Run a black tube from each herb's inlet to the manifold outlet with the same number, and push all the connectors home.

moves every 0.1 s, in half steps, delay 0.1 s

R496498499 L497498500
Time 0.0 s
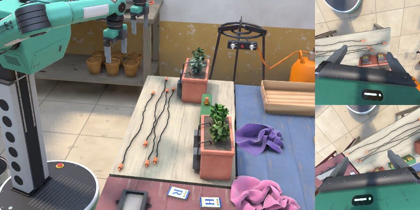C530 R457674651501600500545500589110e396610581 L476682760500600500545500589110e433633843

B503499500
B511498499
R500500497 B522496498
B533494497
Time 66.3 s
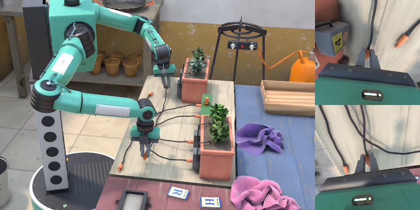C530 R487757595500600499599500486013e400679577 L512756751515598512402514514013e475702834

R461406510 L493400499e516454500
R460404508 L492398501e514452501
R460404508 L492396501e515450497
R460404508 L492396501e514450496
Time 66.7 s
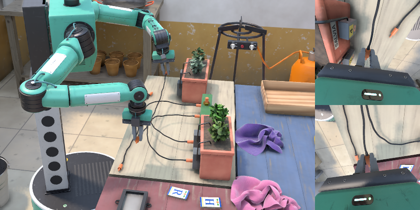C530 R479737597501600499599499485013e389680579 L511736751515598511402514514013e478693835

R458404510 L492398501e515430497
R460408508e475474505 L493406502e514402501
R464418509e477448502 L493420502e510398500
R471434507e483446502 L494438501e502426501
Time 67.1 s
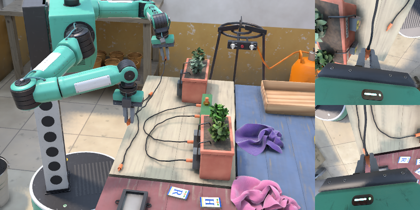C530 R470715598500600499599499485013e380676582 L509713751515598512402514514013e481672835

R482456506e489464501 L496460502e502454501
R489476504e494478501 L497478500e502474501
R495490503 Le500486500
R497496500
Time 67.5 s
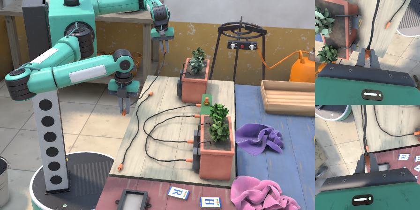C530 R468709599500600499599500485013e378671582 L509708751515598512402514514013e481665835

L497498503
hold
hold
hold
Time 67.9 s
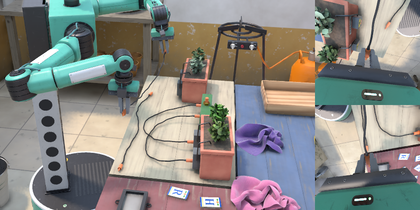C530 R468709599500600499599500485013e378671582 L509708751515598512402514514013e481665835

hold
R499498507500498500500e504484498 L497498503500502500500
R501498514500494500500e505476497 L496500505500506500500
R504500527500488500500e512474494 L495500509500510500500
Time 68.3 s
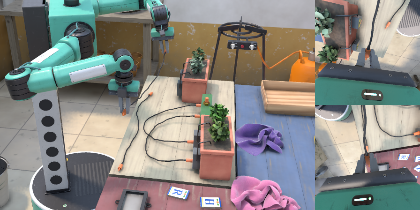C530 R468709600500600499599500487013e378668582 L509708751515598512402513516013e481664836

R507500536500484500500e518484494 L496502512500516503500
R511500547501478498500 L495500516502522504500
R513502557501474498500 L492502519503528505500
R515502567500468500500 L492502522503534505500
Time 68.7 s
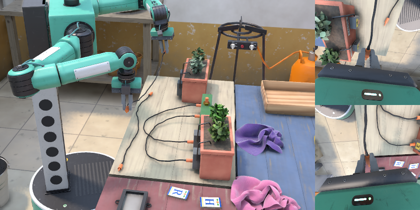C530 R470710608500600500600500500013e381666581 L508709754515598511405511528013e480665838

R516502572500466500500 L493504525503536505500
R518502576500464500500 L491504526503536505500
R517504578500464500500e575506484 L490504525503538505500
R518504579502464501500 L491504524502538507500
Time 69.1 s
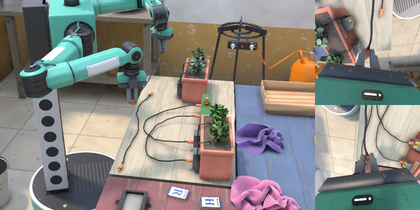C530 R475711625500600499596500528013e397666577 L507710759513599510417506556013e477666844

R519504578503464500500 L491506524502538507500
R521506579501464498500 L493506525503538505500
R522506580500462500500 L493508525503538503500
R527508581500462500500 L494510523502538501500
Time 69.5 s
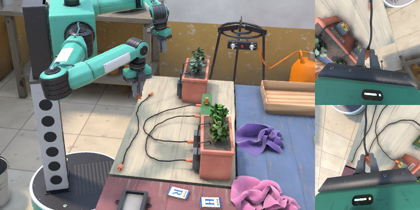C530 R479713640500600500587500550013e411666575 L506711763511599508433501574013e475667848

R528510582500462500500 L494512523502538501500
R530512584501462498500 L494512523502538501500
R531512585501462498500 L492512522500538500500
R533514583500462500500 L492512522500538500500
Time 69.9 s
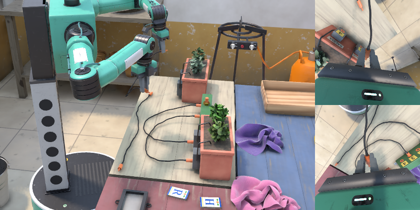C530 R487716659500600500566500575013e442667579 L505714769513599505460500592013e471669854

R534514582500462500500 L492514522500536500500
R538518577500464500500e610506548 L498520522500534500500
R543524571500468500500 L500528518500532500500
R553532559498472499500 L505536517500530500500
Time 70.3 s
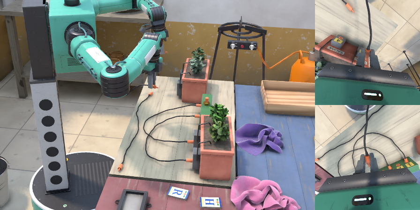C530 R496720676500600499545501590013e466669589 L505719773513599502485500599013e467672859

R560540549497474500500 L507544513500526500500
R571548540497478500500 L514552511500522500500e492524506
R578556530497480500500 L518560510500518500500e495526503
R583564521494484501500 L521566506498516499500e497532497
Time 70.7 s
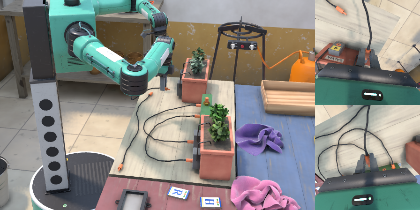C530 R511731684499600497528503596013e480673599 L508730775513599500502500600013e465677861

R585566515493486499500 L522570505498514499500e498532496
R582568513494486501500 L525570505500512497500e499532494
R579566510496488499500 L526566503501510498500
R569562507496490499500e536518545 L524560502500508500500
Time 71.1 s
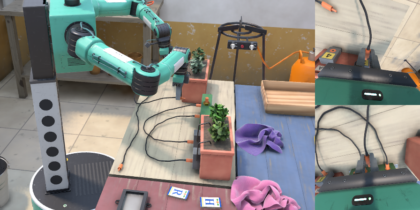C530 R527744687498600493519508598013e487678607 L513744776514599498510500599013e465682861

R557554503496494499500 L523552501500508500500
R543542501498496499500 L518540500
R528534500498496499500 L514530499
R517522498 L508518499498502499500
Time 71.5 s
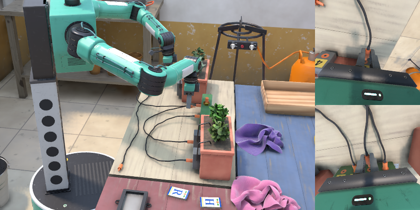C530 R539756688498599490514510598013e494682615 L518755775513599498515500599013e466688857

R508512499 L504510501
hold
hold
hold
R501498498
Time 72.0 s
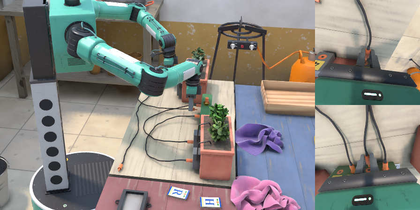C530 R540758688499599490514510598013e494683616 L519756775514599497516501599013e466689857

R504498498
R507500495
R509500495
R509500495
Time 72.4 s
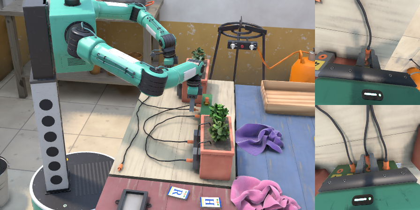C530 R542758687499599490514510598013e494683616 L519756775513599497516501599013e466689857

R511500496
R513500497
R511498499
R511496499
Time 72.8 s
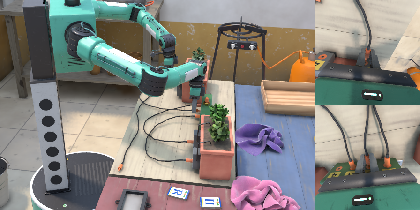C530 R545759686498599490514510598013e495683617 L519756775513599497516501599013e466689857

R514496499
R514496499
R514498499 L500500500
hold
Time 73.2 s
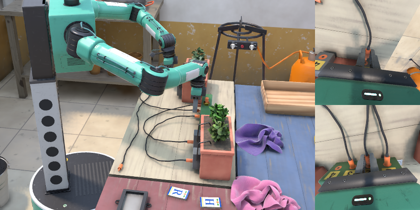C530 R545758686497599490514511598013e495683617 L519756776514599497516501599013e466689857

hold
R507496498
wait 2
R513496497
R517496498499500494500
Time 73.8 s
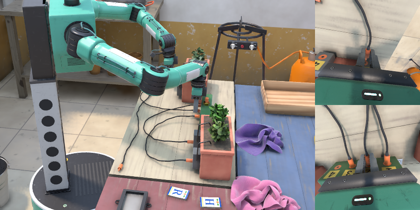C530 R546758686497599490514511598013e495683618 L519756775514599497516501599013e466689857

R525496497499500492500
R532496495500500490500
R535496495499498489500
R538496495
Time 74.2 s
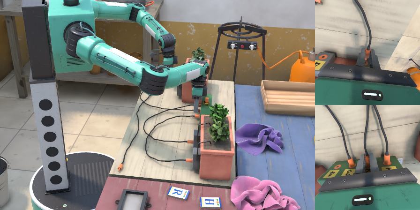C530 R547758686497599490514511598013e496684618 L519756776514599497516501599013e466689857

R538494495500500487500 L504502498502500501500
hold
hold
hold
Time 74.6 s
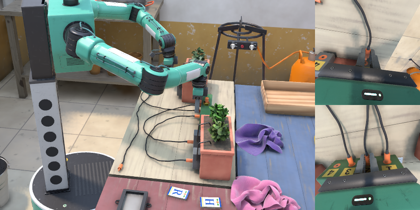C530 R548759685498599489513511598013e496684619 L519756775513599498515500599013e466689856

R523494498501500493500
R515496497501500496500
R508496499
R503498500501500498513
R500498500
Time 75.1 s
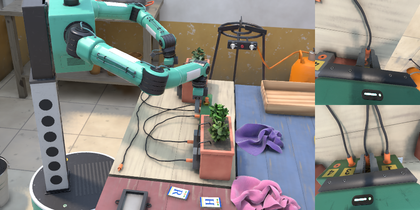C530 R548759685498599489513511599015e496683618 L519757775513599498515500599013e466689856

hold
hold
hold
R497494500
